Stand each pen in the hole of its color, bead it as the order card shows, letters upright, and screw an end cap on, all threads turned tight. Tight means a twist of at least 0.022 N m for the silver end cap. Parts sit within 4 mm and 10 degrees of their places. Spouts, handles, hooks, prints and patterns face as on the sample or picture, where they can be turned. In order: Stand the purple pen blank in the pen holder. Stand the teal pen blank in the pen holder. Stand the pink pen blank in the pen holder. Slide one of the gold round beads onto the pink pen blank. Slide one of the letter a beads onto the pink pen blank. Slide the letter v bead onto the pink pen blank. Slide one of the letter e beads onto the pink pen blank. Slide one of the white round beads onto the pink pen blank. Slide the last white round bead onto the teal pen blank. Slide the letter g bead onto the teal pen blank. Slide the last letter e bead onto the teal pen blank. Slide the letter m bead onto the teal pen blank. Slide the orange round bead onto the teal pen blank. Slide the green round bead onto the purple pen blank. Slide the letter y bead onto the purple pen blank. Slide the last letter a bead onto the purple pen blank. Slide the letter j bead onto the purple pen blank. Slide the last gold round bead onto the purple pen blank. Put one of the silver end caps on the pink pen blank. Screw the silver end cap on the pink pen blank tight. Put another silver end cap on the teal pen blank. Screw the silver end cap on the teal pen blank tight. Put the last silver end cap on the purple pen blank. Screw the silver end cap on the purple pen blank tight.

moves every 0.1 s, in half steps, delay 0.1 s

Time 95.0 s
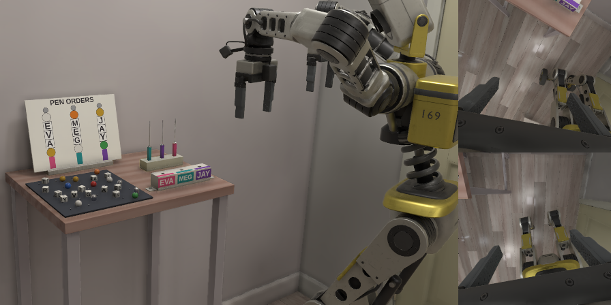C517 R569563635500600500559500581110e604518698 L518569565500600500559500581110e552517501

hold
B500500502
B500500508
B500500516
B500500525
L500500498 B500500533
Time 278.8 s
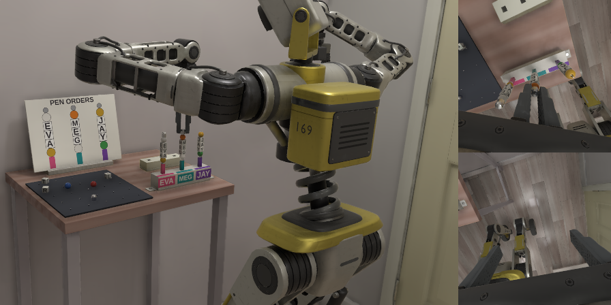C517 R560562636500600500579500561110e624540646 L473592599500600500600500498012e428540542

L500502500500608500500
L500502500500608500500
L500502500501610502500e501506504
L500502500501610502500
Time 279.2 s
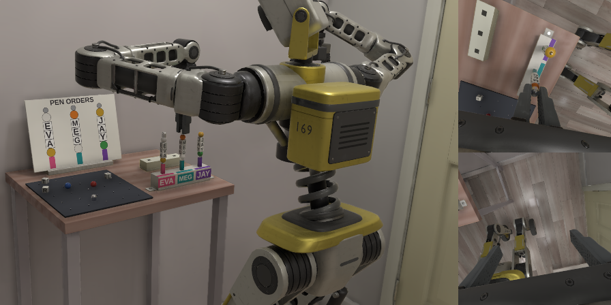C517 R560562636500600500579500561110e624540646 L473592599501600500568500427012e428543543

L500502500498608501500
L500502500498608501500e501504504
L500502500500608500500
L499502498500610500500
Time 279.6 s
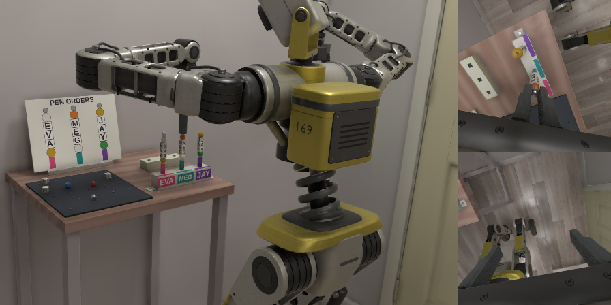C517 R560563636500600500579500561110e624540646 L473592599500600500495500400012e428544543

L499502498500610500500
L500502500500608500500e500502500
L500502500500608500500
L500502500500608500500
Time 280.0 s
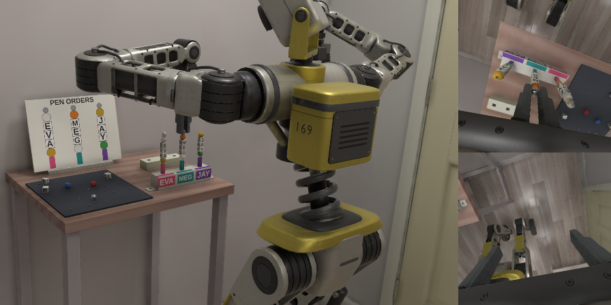C517 R560563636500600500579500561110e624540646 L473592599500600500425500434012e428545543

L500502500500608500500
L500502500501610502500
L500502500500602500510e500502500
L500502500500564500509
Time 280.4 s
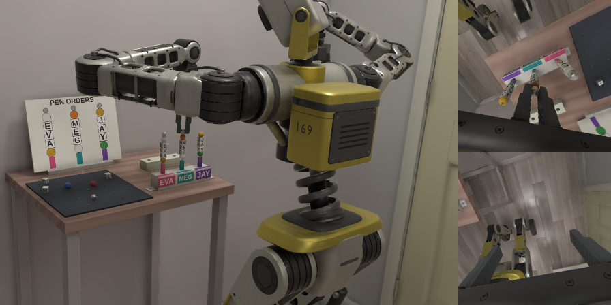C517 R560562636500600500579500561110e624540646 L473592599500600500401500517016e428547544

L498502501500524500500
hold
L500498500500496500500
L500498500500484500500
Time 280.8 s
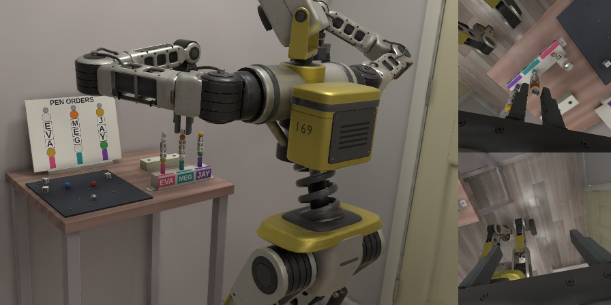C517 R560562636500600500579500561110e624540646 L473592599500600500403500526021e428547544

L500498500500466500500
L500498500500436500500
L500500500500408500500
L500500500500396500500
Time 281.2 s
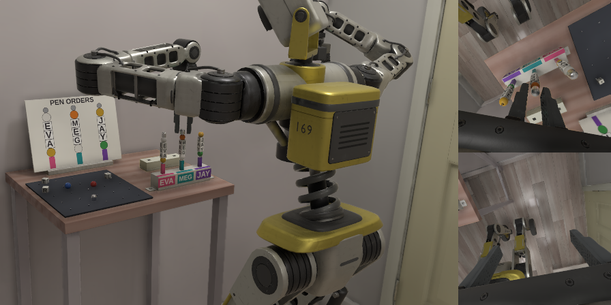C517 R560562636500600500579500561110e624540646 L473592599500600500400500492021e428547544

L500500500500394500500e499488496
L500500500500394500500
L500500500500394500500
L500500500500394500500
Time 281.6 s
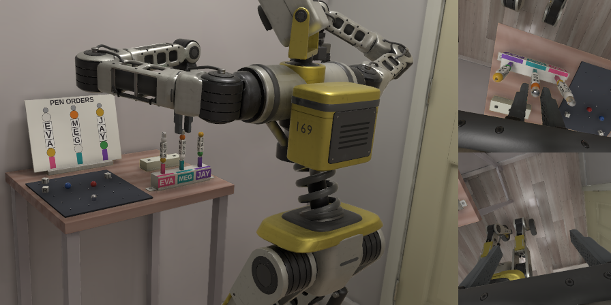C517 R560562636500600500579500561110e624540646 L473592599500600500435500424021e428545543

L500500500500394500500
L500500500500394500500e503490501
L500500500500394500500
L500500500500394500500
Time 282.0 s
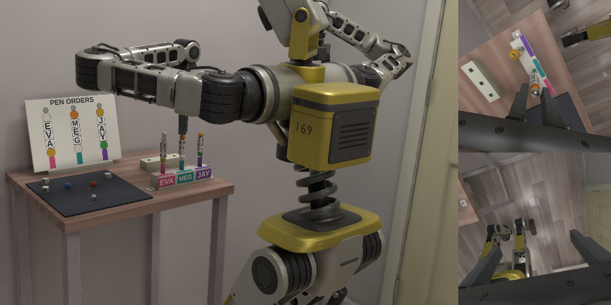C517 R560563636500600500579500561110e624540646 L473592599500600500507500400021e428544543

L500500500500394500500e503488501
L500500500500394500500
L500500500500394500500
L500500500500394500500
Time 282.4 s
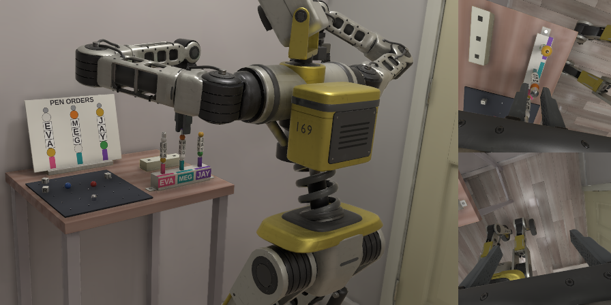C517 R560562636500600500579500561110e624540646 L473592599500600500575500434021e428542543

L500500500500394500500e502488499
L500500500500394500500
L500500500500394500500
L500500500499394498500
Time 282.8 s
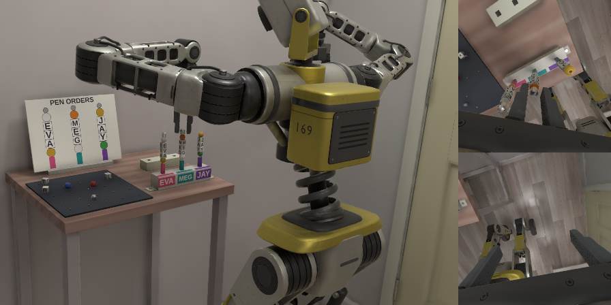C517 R560563636500600500579500561110e624540646 L473592599500600500600500506021e428540542

L500500500500396500500e502488499
L500500500500394500500
L502500499500394500500
L500500500500394500500
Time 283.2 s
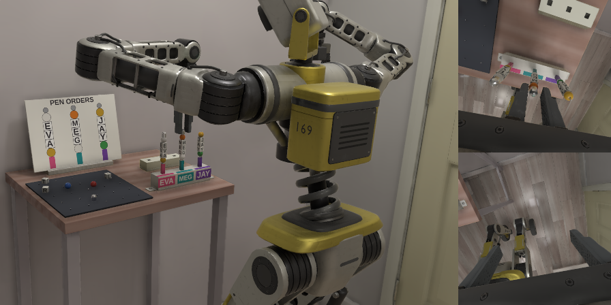C517 R560562636500600500579500561110e624540646 L473592599500600500566500575021e428538542

L500500500500394500500e501486497
L500500500502394499500
L500500500500402500500
L500500500500438500500
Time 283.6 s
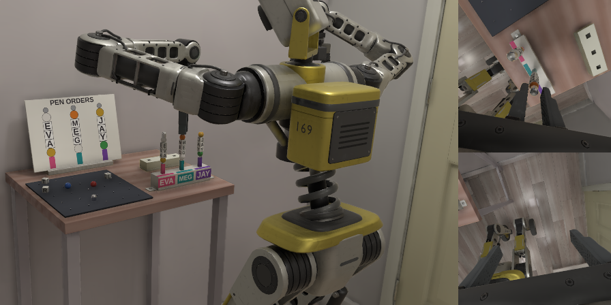C517 R560562636500600500579500561110e624540646 L473592599500600500495500600021e428536542

L500500500500476500500
hold
L500500500500500500488
hold
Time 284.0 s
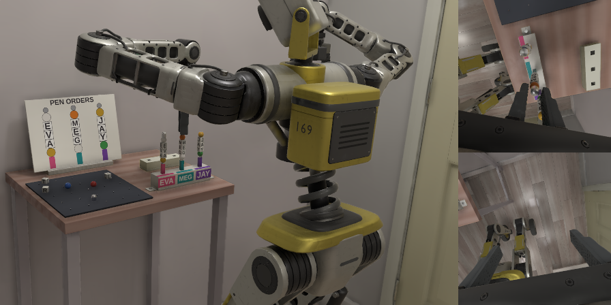C517 R560563636500600500579500561110e624540646 L473592599500600500476500597021e428536542

hold
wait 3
L500500500500546500500
L500500500500590500500e501504502
L500500500500606500500
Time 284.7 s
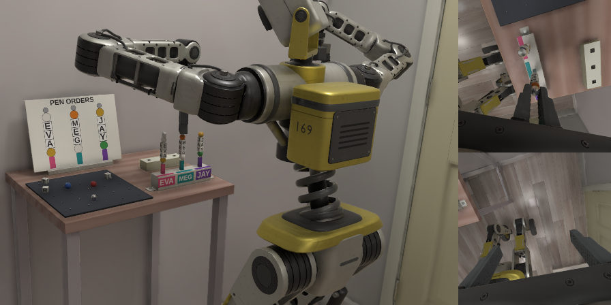C517 R560562636500600500579500561110e624540646 L473592599500600500489500599012e428536542

L500500500500608500500
L500500500500610500500
L500500500500610500500e498510501
L500500500500608500500
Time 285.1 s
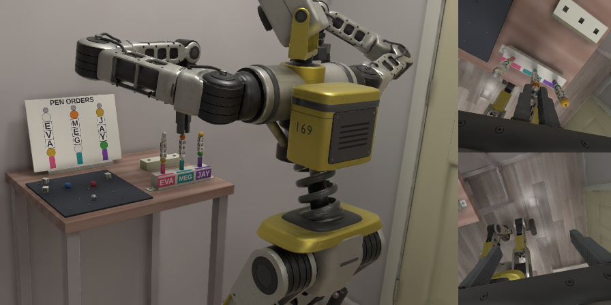C517 R560562636500600500579500561110e624540646 L473592599500600500571500571012e428539542

L500500500500608500500
L500500500500608500500e501504502
L500500500500610500500
L500500500500610500500
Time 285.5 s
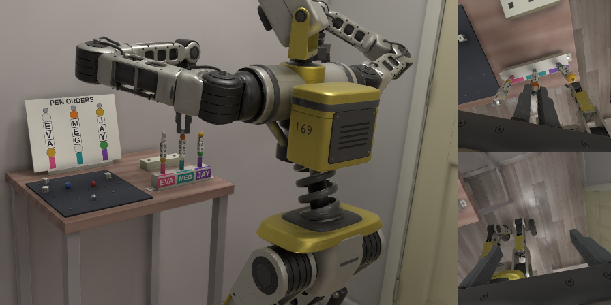C517 R560563636500600500579500561110e624540646 L473592599500600500600500509012e428540542

L500500500500608500500
L500500500500608500500
L500500500500610500500e501504502
L500500500500610500500
